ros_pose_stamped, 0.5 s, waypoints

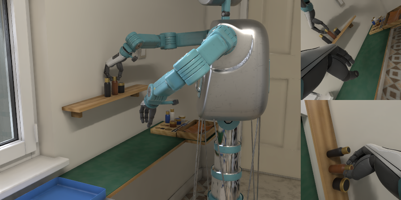R 569 -33 398, 10 -37 -92, 97 26 0, 19, tips 15 29 125, 21 63 126, 4 64 126. L 344 199 243, 15 -21 -97, -56 79 -26, 26, tips 15 -27 124, 21 -67 125, 4 -68 125. Base. Camera -33 1699 678, 23 -95 -21, -97 -23 -1
right_pose: {position: {x: 0.5694, y: -0.0332, z: 0.3977}, orientation: {x: 0.597, y: 0.778, z: -0.118, w: 0.154}}
right_gripper: {position: 0.0195}
right_thumb: {thumb_x: 0.0153, thumb_y: 0.0286, thumb_z: 0.1247}
right_index: {index_x: 0.0212, index_y: 0.0626, index_z: 0.1256}
right_middle: {middle_x: 0.0041, middle_y: 0.0637, middle_z: 0.1255}
left_pose: {position: {x: 0.3436, y: 0.1991, z: 0.2430}, orientation: {x: -0.303, y: 0.944, z: -0.123, w: 0.040}}
left_gripper: {position: 0.0259}
left_thumb: {thumb_x: 0.0152, thumb_y: -0.0265, thumb_z: 0.1238}
left_index: {index_x: 0.0208, index_y: -0.0671, index_z: 0.1250}
left_middle: {middle_x: 0.0043, middle_y: -0.0677, middle_z: 0.1253}
base: {forward: 0.0000, left: 0.0000, turn_left: 0.000}

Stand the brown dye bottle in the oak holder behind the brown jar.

right_gripper: {position: 0.0018}
right_thumb: {thumb_x: 0.0162, thumb_y: 0.0405, thumb_z: 0.1209}
right_index: {index_x: 0.0208, index_y: 0.0564, index_z: 0.1239}
right_middle: {middle_x: 0.0041, middle_y: 0.0602, middle_z: 0.1243}
left_pose: {position: {x: 0.3438, y: 0.1992, z: 0.2432}, orientation: {x: -0.303, y: 0.944, z: -0.123, w: 0.040}}
left_gripper: {position: 0.0263}
left_thumb: {thumb_x: 0.0151, thumb_y: -0.0264, thumb_z: 0.1239}
left_index: {index_x: 0.0208, index_y: -0.0674, index_z: 0.1253}
left_middle: {middle_x: 0.0043, middle_y: -0.0672, middle_z: 0.1253}
base: {forward: -0.0001, left: -0.0002, turn_left: 0.000}
